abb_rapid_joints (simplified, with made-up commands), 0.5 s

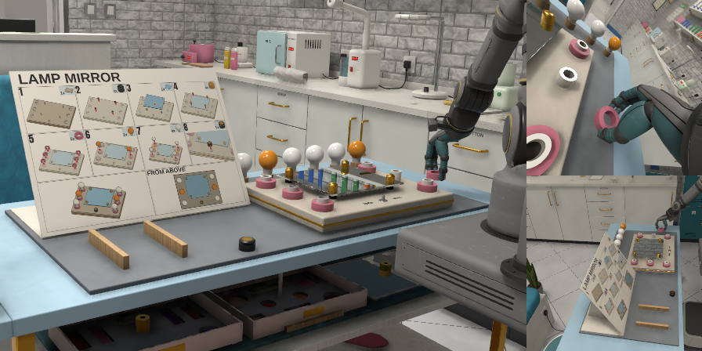R joints 45 10 15 132 12 1 -17, 418 -183 900, 0 0 -100, 90 -43 0, 33, tips 13 15 104, 20 61 105, 5 60 105. Torso joints 537. Base. Camera -549 951 1234, 80 -55 -24, -56 -83 4
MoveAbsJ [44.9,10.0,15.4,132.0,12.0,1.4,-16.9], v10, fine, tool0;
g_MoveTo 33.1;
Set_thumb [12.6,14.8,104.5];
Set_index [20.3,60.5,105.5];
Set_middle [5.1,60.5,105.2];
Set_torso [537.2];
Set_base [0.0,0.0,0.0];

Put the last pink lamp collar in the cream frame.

MoveAbsJ [26.3,7.2,10.0,128.7,2.3,7.5,-4.9], v200, fine, tool0;
g_MoveTo 18.5;
Set_thumb [14.2,34.4,99.9];
Set_index [18.9,50.4,103.4];
Set_middle [5.1,51.4,102.2];
Set_base [0.2,-0.2,0.0];
